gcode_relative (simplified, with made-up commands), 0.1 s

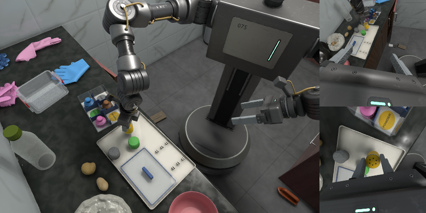R 575 -328 80, 5 -17 -98, -96 -28 0, 41. L 434 61 283, 18 -78 -59, -92 7 -38, 110. Camera 896 26 848, -50 -30 -81, -51 86 0

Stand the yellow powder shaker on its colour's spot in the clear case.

T1 G91 G1 X-2.7 Y-7.9 Z17.4 A0.0 B0.1 C0.3 S37.2
